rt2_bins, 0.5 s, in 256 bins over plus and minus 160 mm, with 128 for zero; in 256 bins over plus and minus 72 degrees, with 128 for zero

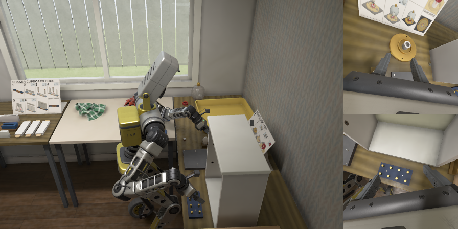R 187 -437 161, 55 15 -82, 26 -97 0, 110. L 451 24 128, 58 -45 -68, -37 -89 27, 51. Base. Camera -136 -1310 1231, 20 81 -55, 97 -24 -1

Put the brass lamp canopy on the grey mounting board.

0 128 128 128 128 128 128 0 167 70 98 151 132 156 136 128 128 128
